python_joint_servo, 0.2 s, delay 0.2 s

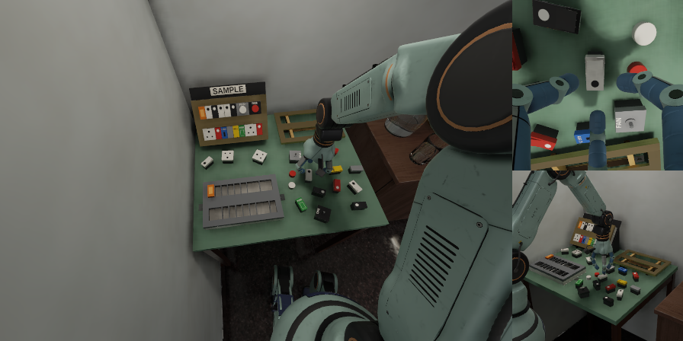R joints -10 22 111 -2 37 -48, 422 78 67, -1 0 -100, 50 87 0, 43, tips 0 -29 147, 26 15 147, -26 15 147. Torso joints 215. Base. Camera 42 219 666, 49 7 -87, 13 -99 0
arm.servo_j([-0.172, 0.391, 1.944, -0.042, 0.642, -0.843])
arm.gripper.move(0.043)
arm.move_thumb(0.000, -0.029, 0.147)
arm.move_index(0.026, 0.015, 0.147)
arm.move_middle(-0.026, 0.015, 0.147)
torso.move(0.215)
base.move(0.000, 0.000, 0.000)

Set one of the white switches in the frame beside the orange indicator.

arm.servo_j([-0.163, 0.410, 1.946, -0.051, 0.618, -0.834])
arm.move_middle(-0.026, 0.015, 0.146)
